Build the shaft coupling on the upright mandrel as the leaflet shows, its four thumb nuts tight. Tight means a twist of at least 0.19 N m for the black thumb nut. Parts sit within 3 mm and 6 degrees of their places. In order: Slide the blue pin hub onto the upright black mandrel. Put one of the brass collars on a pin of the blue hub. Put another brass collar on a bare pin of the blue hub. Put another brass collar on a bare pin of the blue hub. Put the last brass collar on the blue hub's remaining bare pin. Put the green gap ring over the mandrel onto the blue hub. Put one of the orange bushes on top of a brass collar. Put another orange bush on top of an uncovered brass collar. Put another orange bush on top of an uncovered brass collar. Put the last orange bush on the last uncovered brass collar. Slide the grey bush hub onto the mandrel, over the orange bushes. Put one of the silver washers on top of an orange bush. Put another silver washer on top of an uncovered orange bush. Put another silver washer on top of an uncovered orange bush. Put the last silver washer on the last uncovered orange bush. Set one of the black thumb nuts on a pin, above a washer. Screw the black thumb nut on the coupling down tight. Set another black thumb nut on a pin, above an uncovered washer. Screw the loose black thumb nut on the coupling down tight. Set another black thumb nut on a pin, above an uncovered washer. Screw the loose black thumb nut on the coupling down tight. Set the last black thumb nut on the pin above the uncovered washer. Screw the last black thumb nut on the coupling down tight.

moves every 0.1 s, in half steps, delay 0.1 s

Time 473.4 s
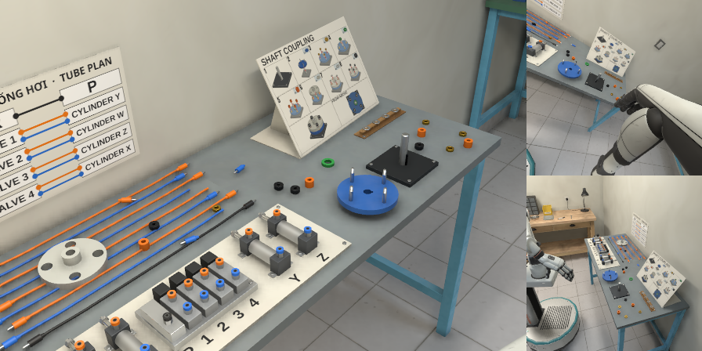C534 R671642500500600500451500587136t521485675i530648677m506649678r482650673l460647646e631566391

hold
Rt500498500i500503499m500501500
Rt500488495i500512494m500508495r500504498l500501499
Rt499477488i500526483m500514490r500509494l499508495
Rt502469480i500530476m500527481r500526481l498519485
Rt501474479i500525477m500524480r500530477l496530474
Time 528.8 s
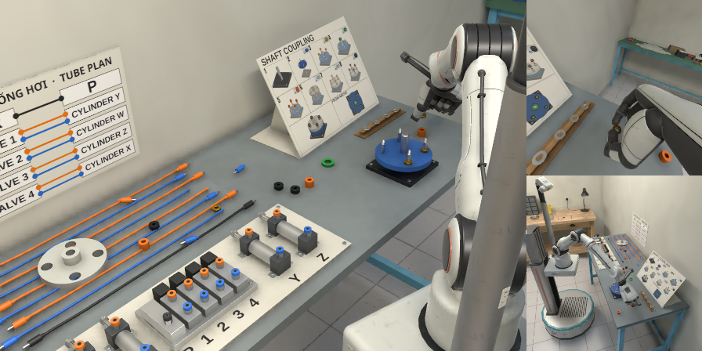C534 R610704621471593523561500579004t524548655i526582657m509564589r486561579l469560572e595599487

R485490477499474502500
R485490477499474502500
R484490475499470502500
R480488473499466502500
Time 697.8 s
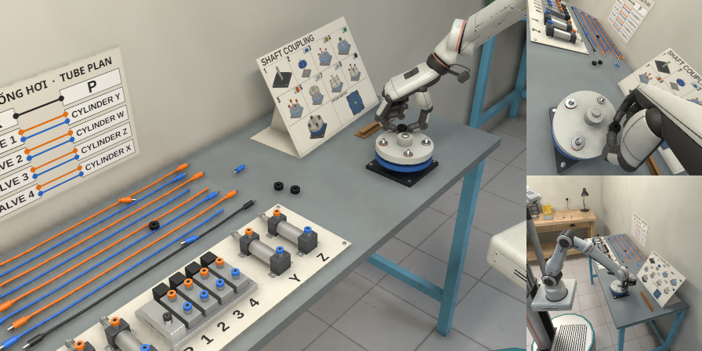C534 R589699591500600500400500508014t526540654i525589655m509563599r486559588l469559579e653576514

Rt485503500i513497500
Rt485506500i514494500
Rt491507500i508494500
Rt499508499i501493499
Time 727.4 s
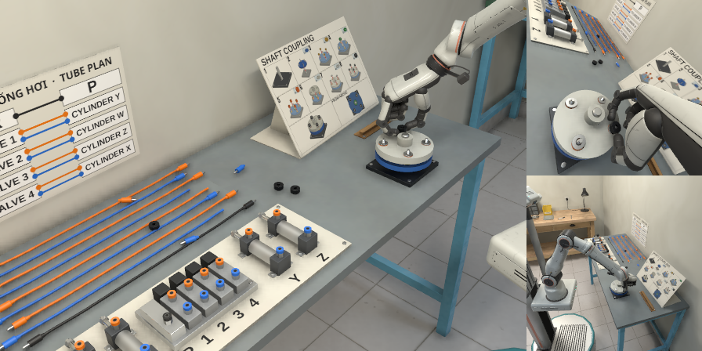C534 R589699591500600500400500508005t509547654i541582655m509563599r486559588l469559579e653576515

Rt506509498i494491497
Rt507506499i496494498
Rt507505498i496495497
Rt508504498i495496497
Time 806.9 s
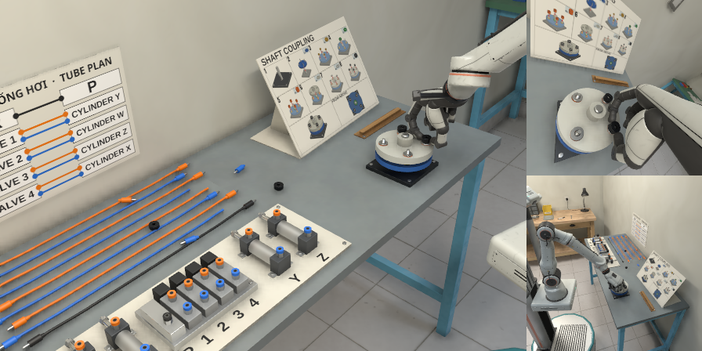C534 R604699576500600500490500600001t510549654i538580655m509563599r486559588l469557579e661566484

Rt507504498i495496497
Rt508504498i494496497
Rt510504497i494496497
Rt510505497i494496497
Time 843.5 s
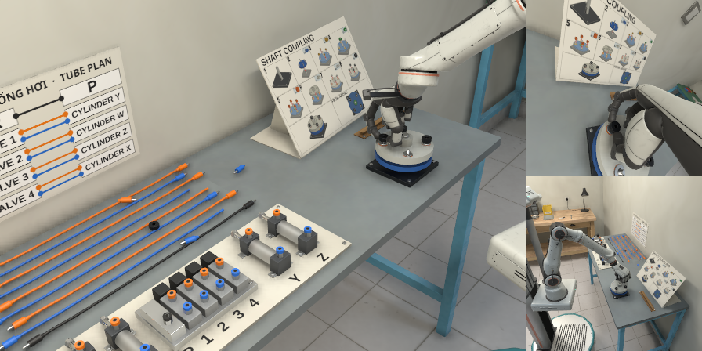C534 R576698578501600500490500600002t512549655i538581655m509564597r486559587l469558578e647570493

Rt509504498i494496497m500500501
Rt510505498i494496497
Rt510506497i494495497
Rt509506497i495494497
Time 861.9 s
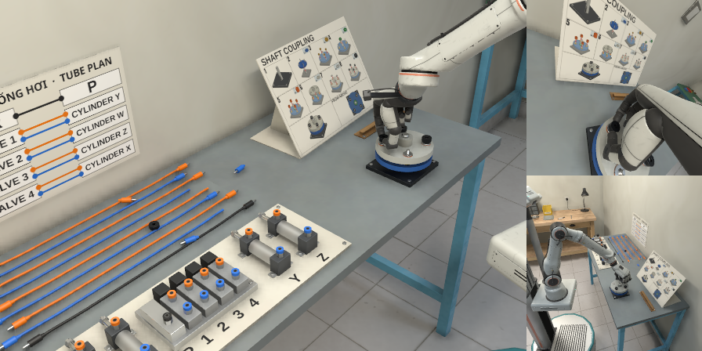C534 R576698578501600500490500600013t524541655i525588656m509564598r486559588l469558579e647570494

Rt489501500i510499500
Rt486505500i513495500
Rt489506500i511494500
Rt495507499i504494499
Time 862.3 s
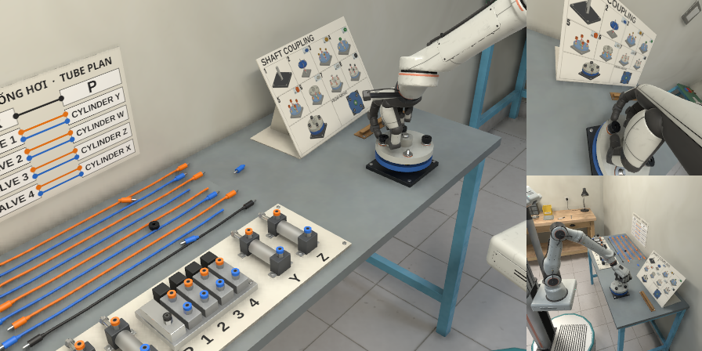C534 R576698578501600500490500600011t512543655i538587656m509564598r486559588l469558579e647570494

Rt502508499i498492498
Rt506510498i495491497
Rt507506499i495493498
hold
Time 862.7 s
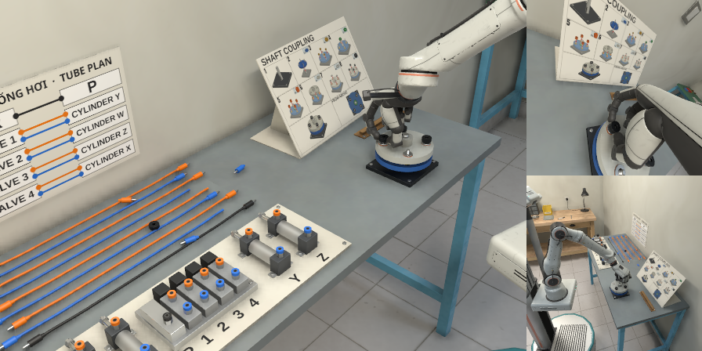C534 R576698578501600500490500600002t510549655i539580655m509564598r486559588l469558579e647570494

Rt507504498i495495497
Rt508504498i495496497
Rt510504498i494496497
R503500499t510505497i493496496
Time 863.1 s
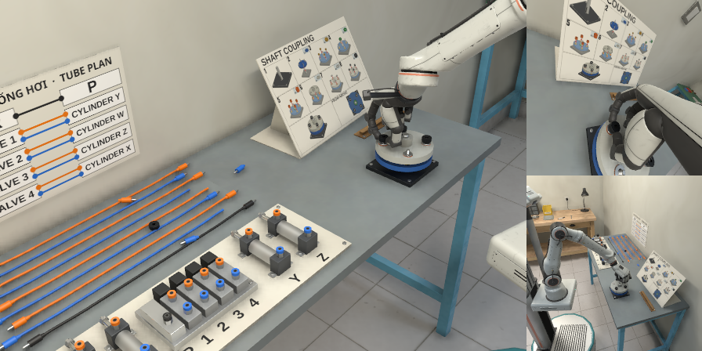C534 R576698578501600500490500600005t514547655i535583656m509564598r486559588l469558579e647570494

Rt510505497i494495496
Rt509506497i495494497
Rt508507497i497493497
Rt503500500i497500500
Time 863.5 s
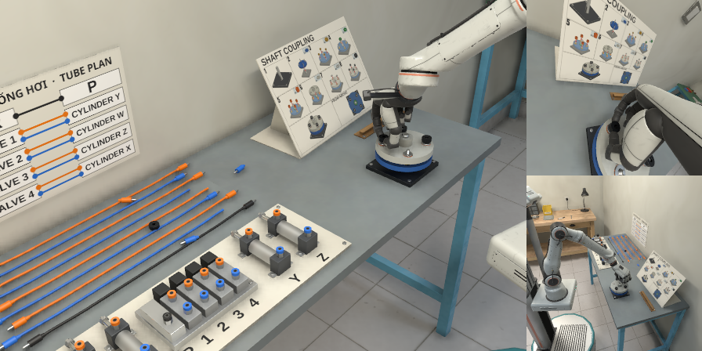C534 R576698578501600500490500600009t522544655i528586656m509564598r486559588l469558579e647570494

Rt501497500i499503500
Rt500496500i500504500
Rt497497499i503503499
Rt491499500i508500500
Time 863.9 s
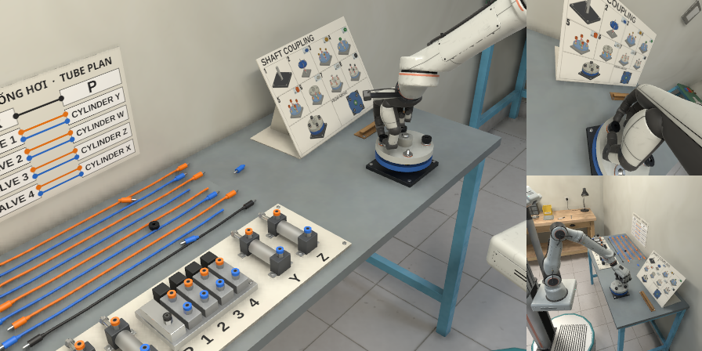C534 R576698578501600500490500600014t525541655i525589656m509564598r486559588l469558579e647570494

Rt487503500i513497500
Rt487506500i513494500
Rt493507499i507494499
Rt500508499i500493498
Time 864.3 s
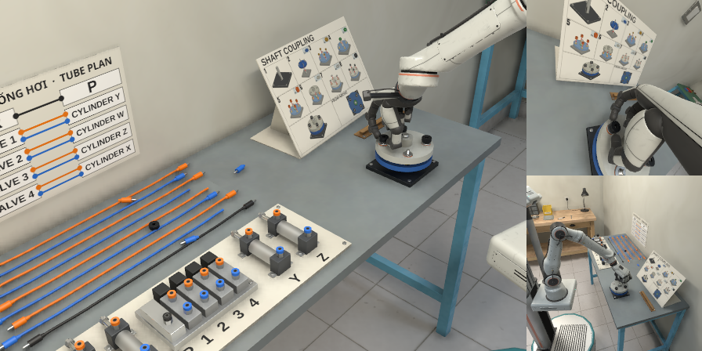C534 R576698578501600500490500600011t512543655i539587656m509564598r486559588l469558579e647570494

Rt505509499i495491498
Rt506508499i495492498
Rt506505499i496494498
Rt507505498i496495497
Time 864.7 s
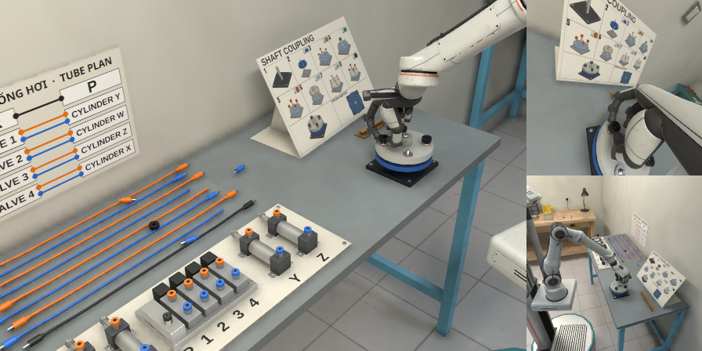C534 R576698578501600500490500600001t511549655i539580656m509564598r486559588l469558579e647570494

Rt508504498i495496497
Rt509504498i494496497
Rt509504497i493496497
Rt510505497i494495497
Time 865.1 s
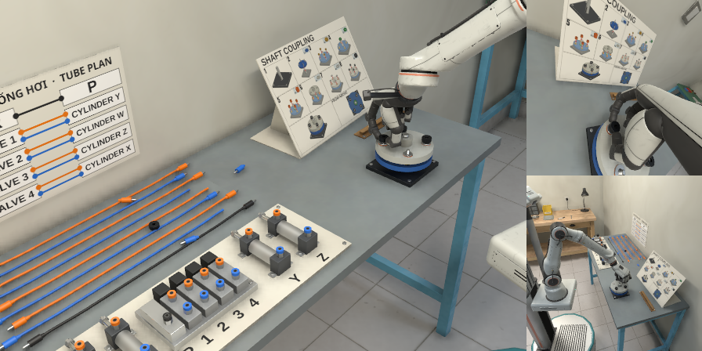C534 R576698578501600500490500600005t515547655i534583656m509564598r486559588l469558579e647570494

Rt509506497i494494497
Rt509507497i496494497
hold
Rt503498499i499502499
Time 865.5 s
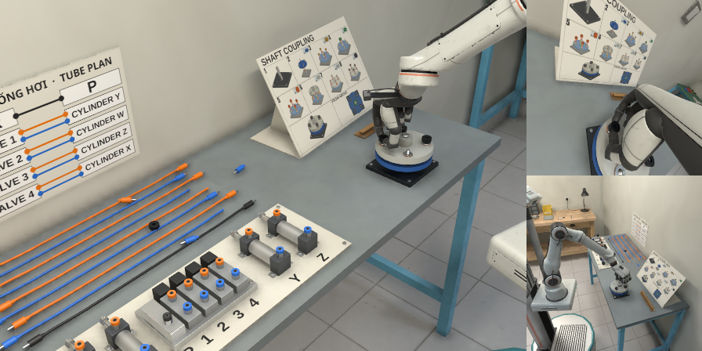C534 R576698578501600500490500600009t522544655i527585656m509564598r486559588l469558579e647570494

Rt501495500i499504500
Rt499496500i501504500
Rt493498500i506502500
Rt488502500i511498500
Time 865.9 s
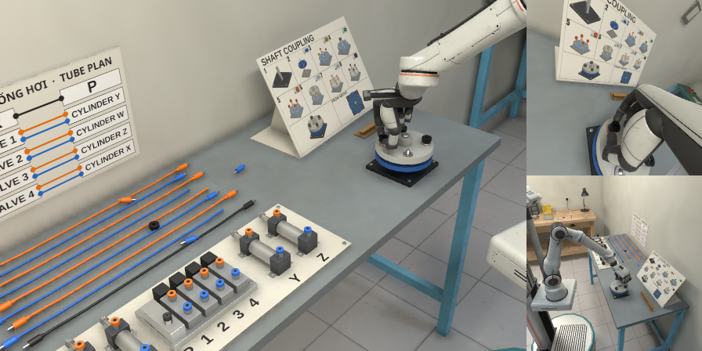C534 R576698578501600500490500600015t525540655i525589656m509564598r486559588l469558579e647570494

Rt486505500i513495500
Rt490506500i509494500
Rt497507499i503493499
Rt503509499i497492498
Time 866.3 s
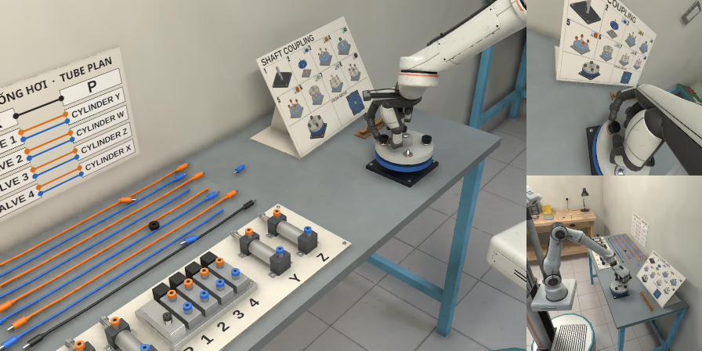C534 R576698578501600500490500600008t509545655i540584656m509564598r486559588l469558579e647570494

Rt506510498i495491497
Rt507506499
Ri496495497
Rt508504498i495495497
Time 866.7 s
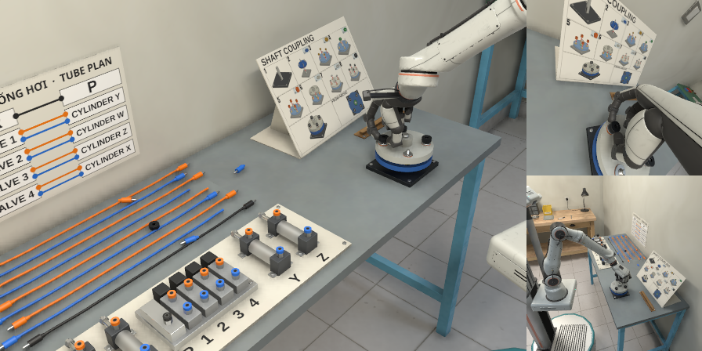C534 R576698578501600500490500600001t511549655i539580656m509564598r486559588l469558579e647570494

Rt508504498i494496497
Rt509504497i493496496
Rt509505497i493495496
Rt509506497i494495497
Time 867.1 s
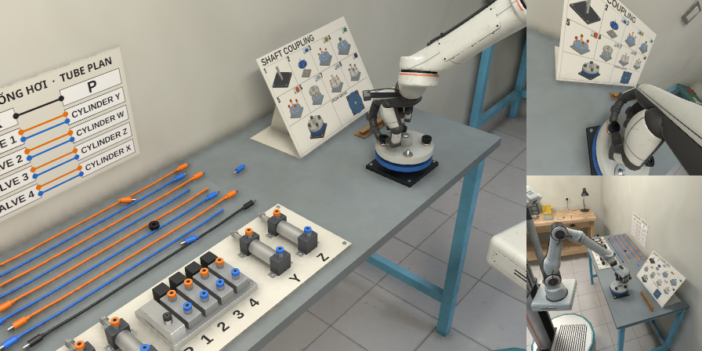C534 R576698578501600500490500600007t517546655i532584656m509564598r486559588l469558579e647570494

Rt509506497i496494497
Rt507507497
Rt503499500i498501500
Rt501496500i499504500
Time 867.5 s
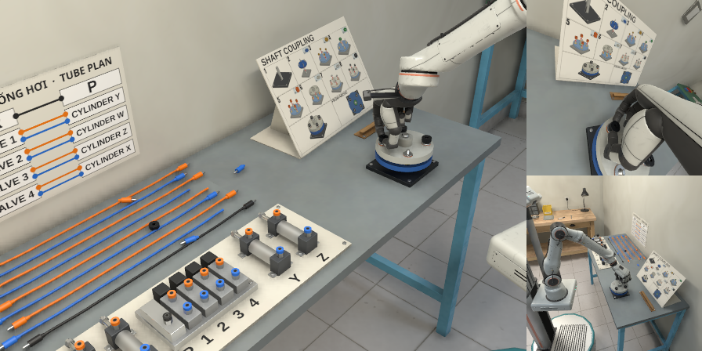C534 R576698578501600500490500600009t524544655i526585656m509564598r486559588l469558579e647570494

Rt500495500i500504500
Rt496497499i504502499
R502500501t490500500i509499500
Rt486504500i513496500
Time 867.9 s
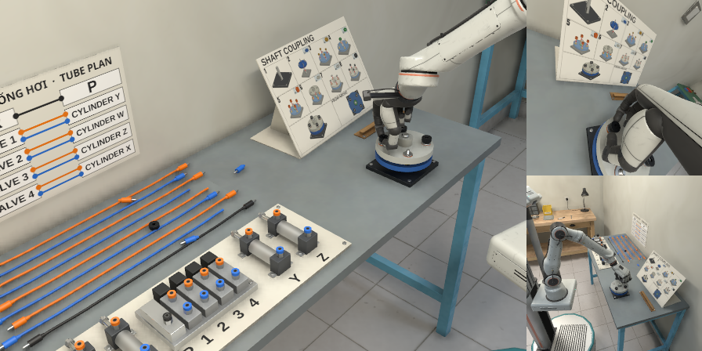C534 R576698578501600500490500600015t522540655i528589656m509564598r486559588l469558579e647570494

Rt488506500i512495500
Rt494507499i506494499
R503498499t501508499i499493498
Rt506509499i495491498
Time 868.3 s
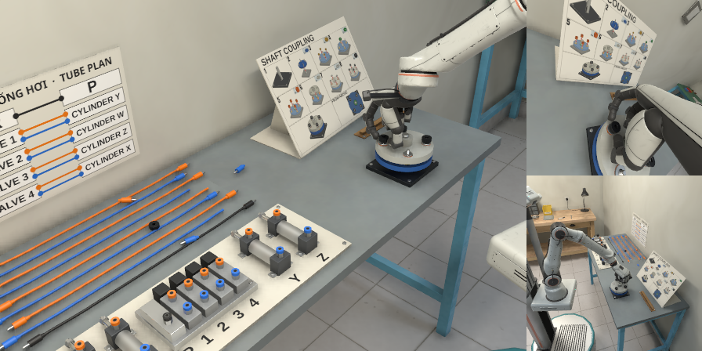C534 R576698578501600500490500600006t509547654i541583655m509564598r486559588l469558579e647570494

Rt507507499i495493498
hold
Rt507505498i496495497
Rt508504498i495495497
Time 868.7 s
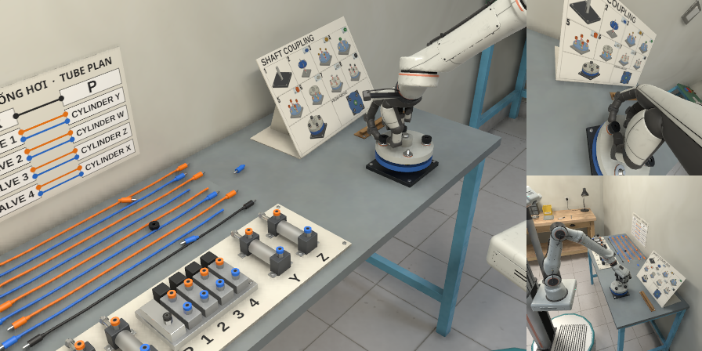C534 R576698578501600500490500600002t512549655i538581656m509564598r486559588l469558579e647570494

Rt509504498i493496497
Rt510504497i493496497
Rt510505497i493495497
Rt510507497i495494497
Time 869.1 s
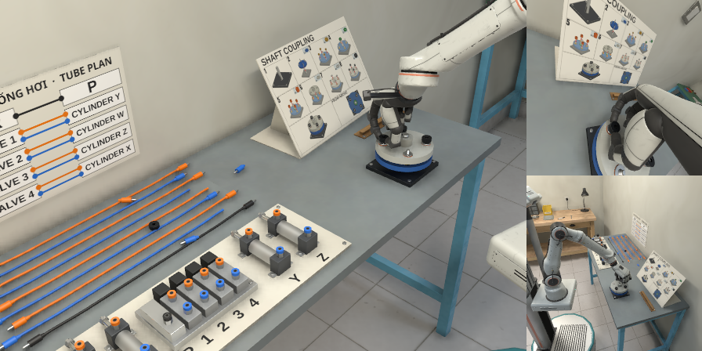C534 R576698579501600500490500600008t518545655i531584656m509564598r486559588l469558579e647570494

Rt508507497i497494497
Rt504500499i498500499
Rt502497499i499503499
Rt500496500i499505500
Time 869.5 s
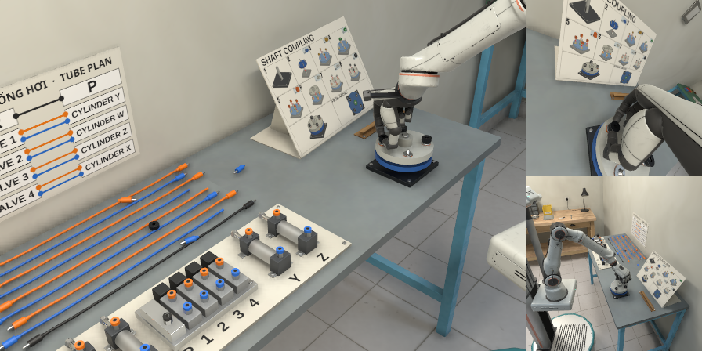C534 R576698579501600500490500600010t524544655i526586656m509564598r486559588l469558579e647570494

Rt498497500i502503500
Rt492499500i507501500
Rt487503500i512497500
Rt486505500i513495500
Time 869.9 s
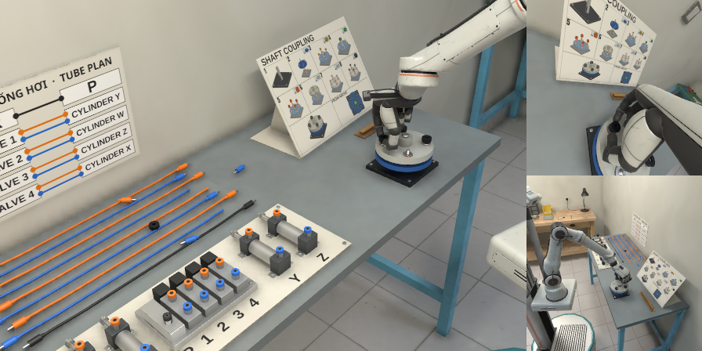C534 R576698578501600500490500600015t522540655i528590656m509564598r486559588l469558579e647570494

Rt491506500i508494500
Rt499507500i502493499
Rt504509499i496491498
Rt507510498i495491497
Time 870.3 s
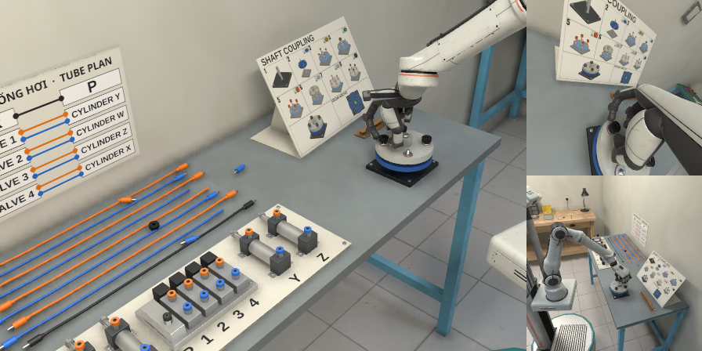C534 R576698578501600500490500600004t510548655i540582655m509564598r486559588l469558579e647570494

Rt506506499i495494498
Rt507505498i496495497
Rt508504498i495496497
Rt509504497i495496497
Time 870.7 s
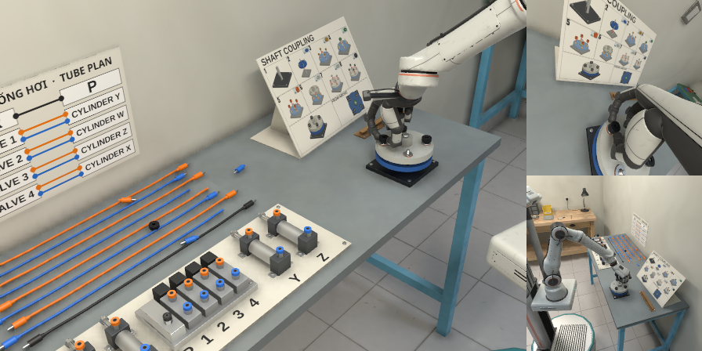C534 R576698578501600500490500600002t512549656i537581656m509564598r486559588l469558579e647570494

Rt510504497i494496497
Rt510505497i494495497
Rt509506497i494495497
Rt508507497i495494497
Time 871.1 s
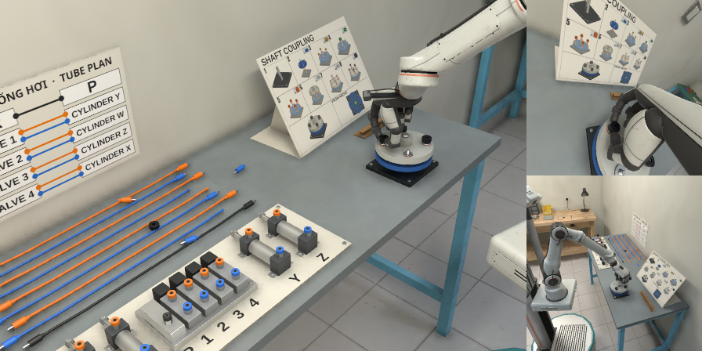C534 R576698579501600500490500600008t518545655i532584656m509564598r486559588l469558579e647570494

Rt507508497
Rt503499499i498501499
Rt502496499i500504499
Rt500496499i501504499
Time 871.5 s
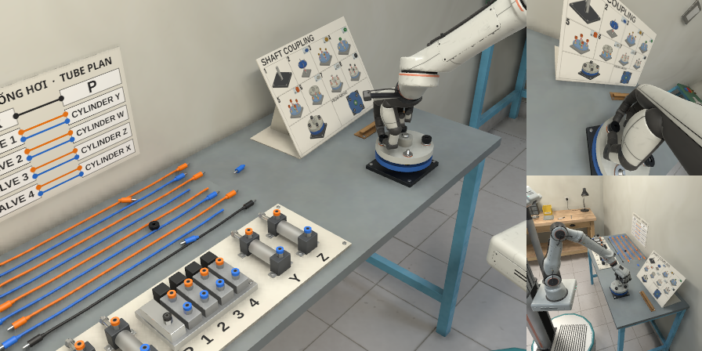C534 R576698579501600500490500600010t524543655i525586656m509564598r486559588l469558579e647570494

Rt495498500i505502500
Rt489501500i510499500
Rt486505500i513496500
Rt489506500i511494500
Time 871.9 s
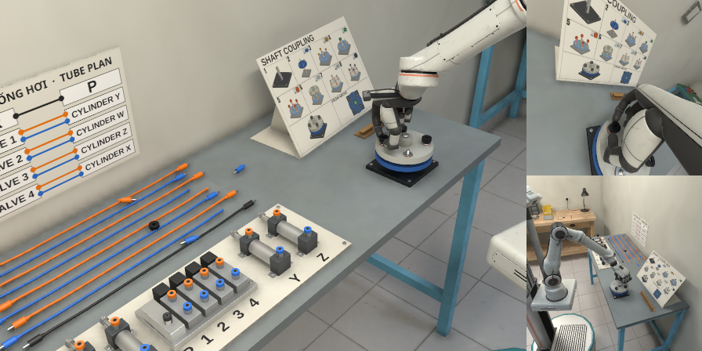C534 R576698578501600500490500600015t519540655i531589656m509564598r486559588l469558579e647570494

Rt495507500i504494500
Rt502508499i498492498
Rt506510498i495491497
Rt507507499i495493498
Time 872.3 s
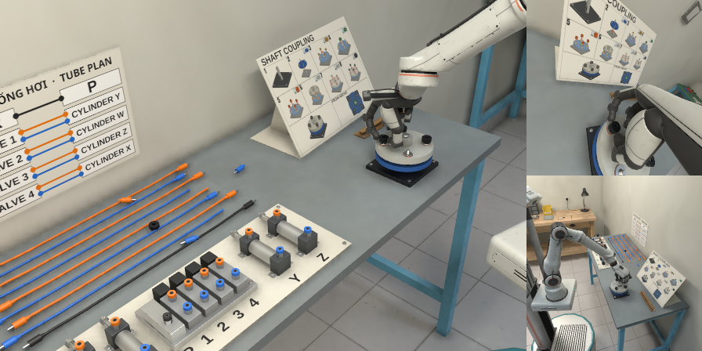C534 R576698578501600500490500600002t510549655i539581655m509564598r486559588l469558579e647570494

Rt507505499
Rt507504498i495496497
Rt508504498i495496497
Rt509504497i494496496
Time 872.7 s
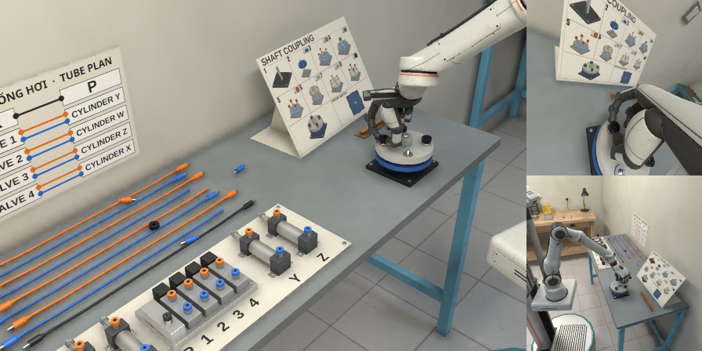C534 R576698578501600500490500600004t513548655i536582656m509564598r486559588l469558579e647570494

Rt510505497i494496497
Rt510506497i494495497
Rt509506497i495494497
Rt507507497i496494497
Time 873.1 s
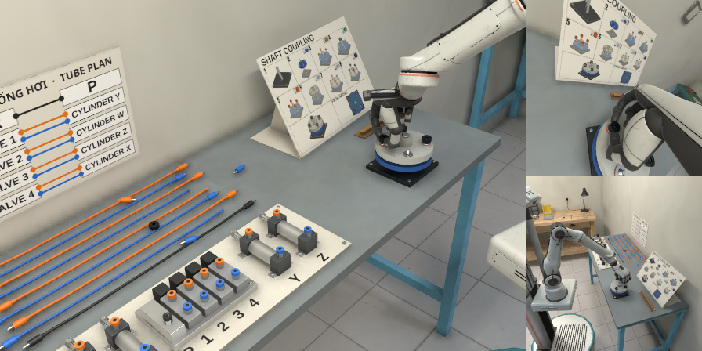C534 R576698578501600500490500600008t520545655i530585656m509564598r486559588l469558579e647570494

Rt503499500i497501500
Rt501497500i499504500
Rt501496500i500505500
Rt497497499i503503499
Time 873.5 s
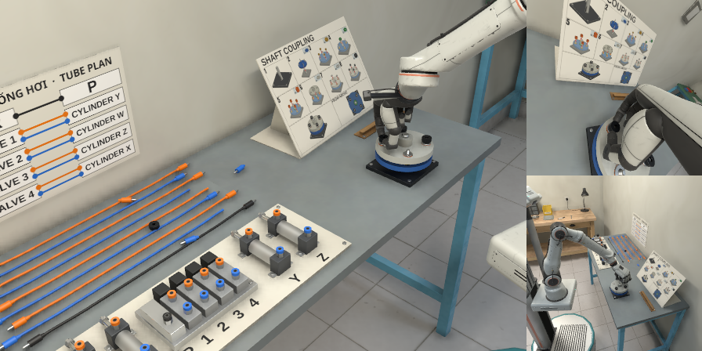C534 R576698578500600500490500600012t524542655i525588656m509564598r486559588l469558579e647570494

Rt491499500i508500500
Rt487503500i513496500
Rt487506500i513494500
Rt493507499i507494499
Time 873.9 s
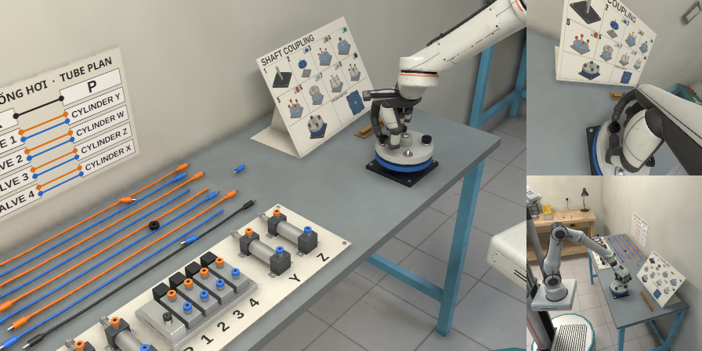C534 R576698578501600500490500600013t514542655i536588656m509564598r486559588l469558579e647570494

Rt500508499i500493499
Rt505509499i495491498
Rt506509499i495492498
Rt507506499
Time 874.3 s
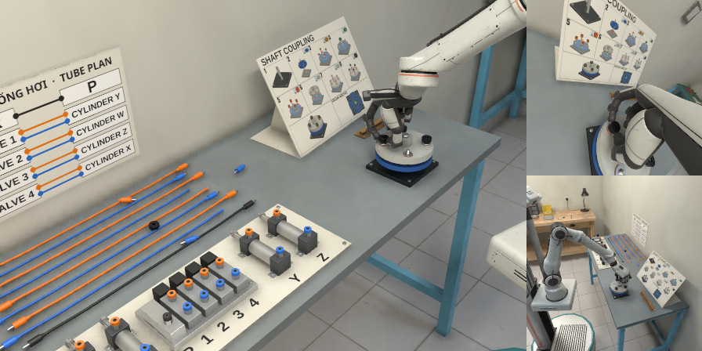C534 R576698578501600500490500600002t510549655i539581655m509564598r486559588l469558579e647570494

Rt507505498i495495497
Rt508504498
Rt509504497i494496496
Rt510505497i494496497
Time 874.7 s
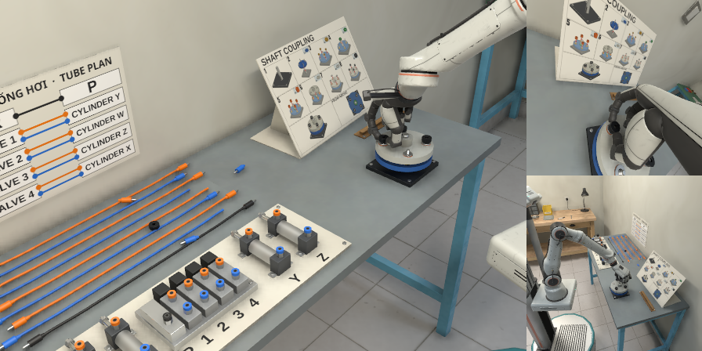C534 R576698578501600500490500600004t513548656i536582656m509564598r486559588l469558579e647570494

Rt510506497i493495497
Rt509506497i494494497
Rt508507497i496494497
hold
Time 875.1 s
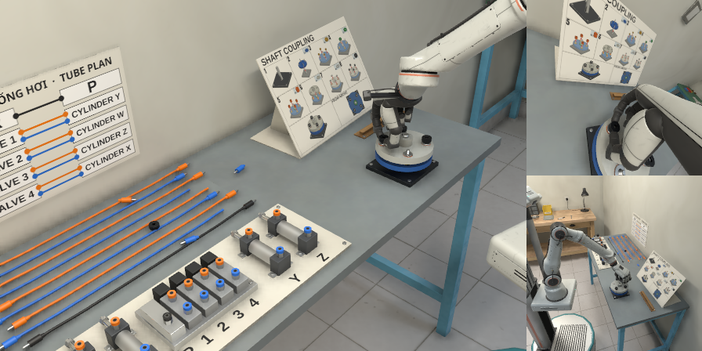C534 R576698579501600500490500600009t522544655i527585656m509564598r486559588l469558579e647570494

Rt502498499i499502499
Rt501495500i499505500
Rt499496500i501504500
Rt494498500i506502500
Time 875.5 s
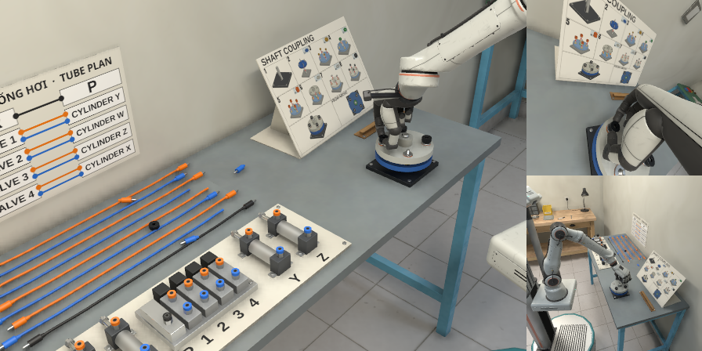C534 R576698578500600500490500600012t525542655i526588656m509564598r486559588l469558579e647570494

Rt488502500i511498500
Rt486505500i513495500
Rt490506500i509494500
Rt497507499i503493499
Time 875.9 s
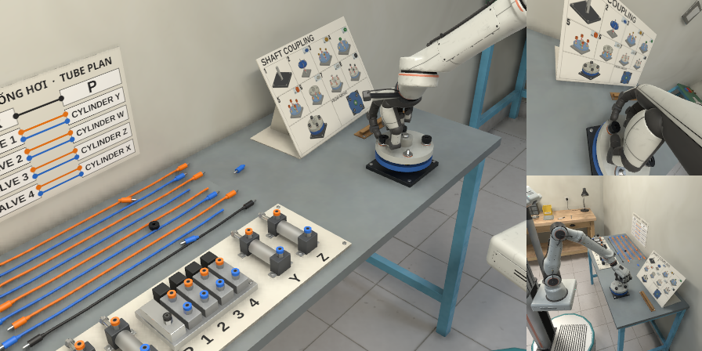C534 R576698578501600500490500600010t511543655i539586656m509564598r486559588l469558579e647570494

Rt503509499i497492498
Rt506510498i495491497
Rt506506499i495494498
Rt507505498
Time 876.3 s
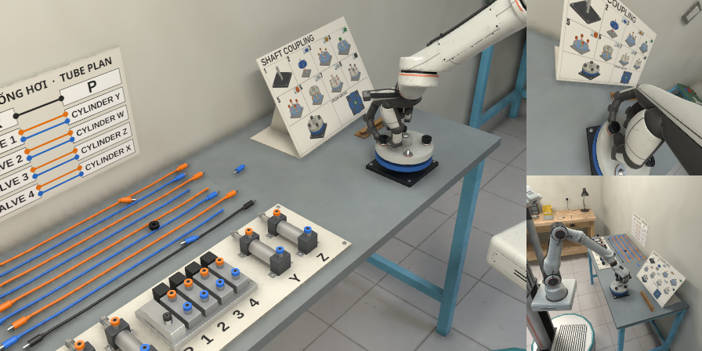C534 R576698578501600500490500600001t511549655i539580656m509564598r486559588l469558579e647570494

Rt507504498i495495497
Rt509504498i495496497
R503500499t509504497i494496496
Rt510505497i494496497
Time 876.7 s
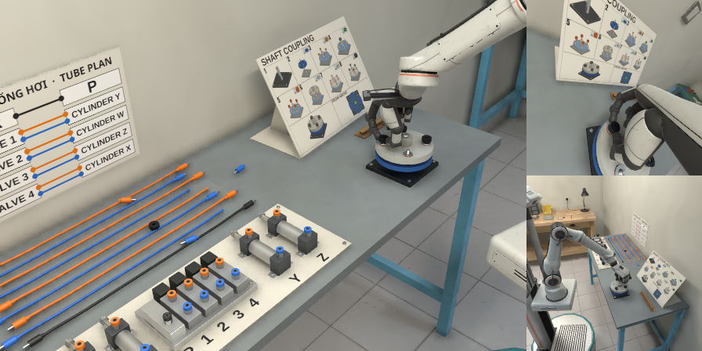C534 R576698578501600500490500600005t514547656i535583656m509564598r486559588l469558579e647570494

Rt510506497i494495497
Rt509507497i495494497
Rt508507497
Rt503499500i498501500
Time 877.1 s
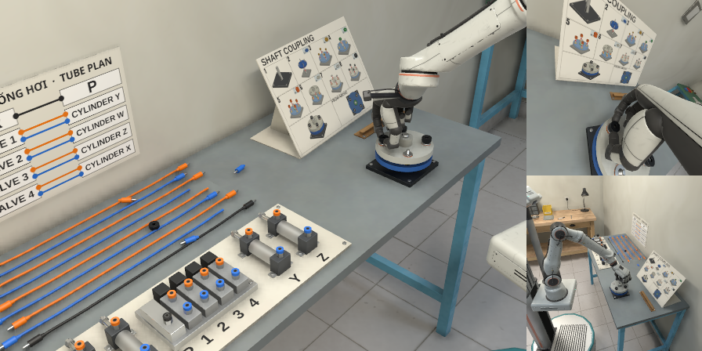C534 R576698578501600500490500600009t522544655i527586656m509564598r486559588l469558579e647570494

Rt501496500i499504500
Rt500496500i500504500
Rt496497499i504502499
Rt490500500i510499500
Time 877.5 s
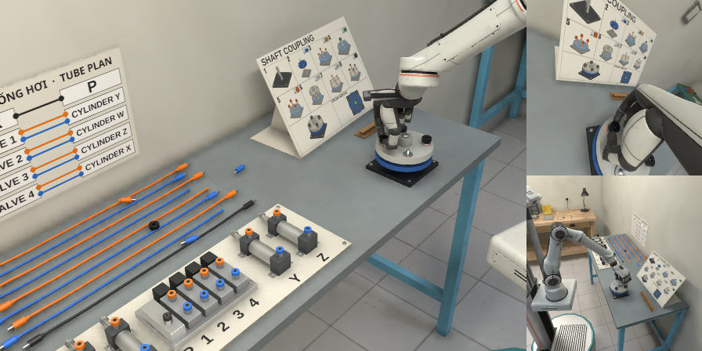C534 R576698578501600500490500600015t525541655i525589656m509564598r486559588l469558579e647570494

Rt486504500i513496500
Rt487506500i511495500
Rt494507499i505494499
Rt501508499i499493498
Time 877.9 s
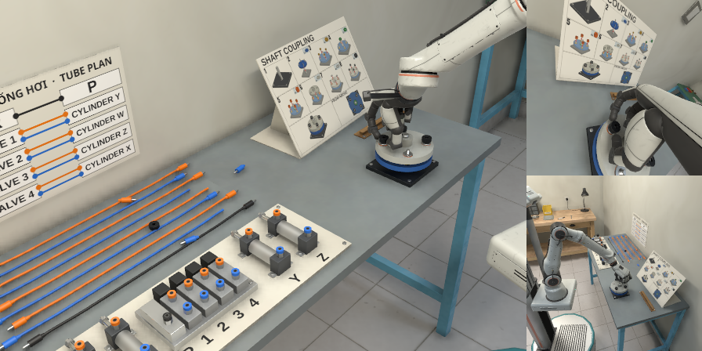C534 R576698578501600500490500600009t509545655i540585656m509564598r486559588l469558579e647570494

Rt506509499i495491498
Rt507507499i495493498
hold
Rt507504498i496495497
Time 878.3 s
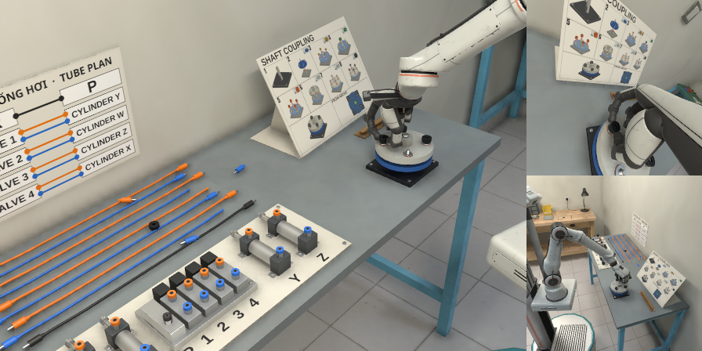C534 R576698578501600500490500600002t511549655i538581656m509564598r486559588l469558579e647570494

Rt508504498i495495497
Rt509504498i494496497
Rt510504498i494496497
Rt510505497i494495497
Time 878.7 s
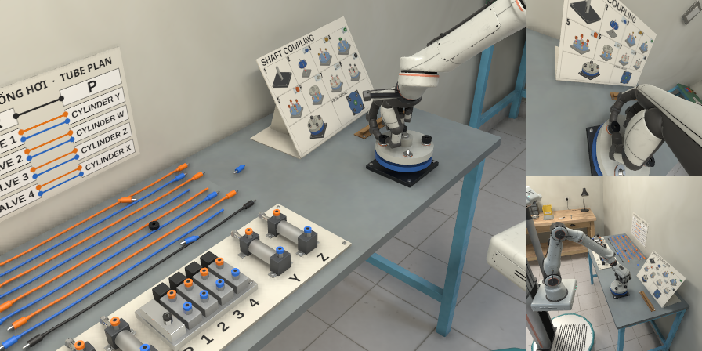C534 R576698578501600500490500600005t515547655i534583656m509564598r486559588l469558579e647570494

Rt509506497i495494497
Rt508507497
Rt504500499i498500499
Rt502497499i499503499
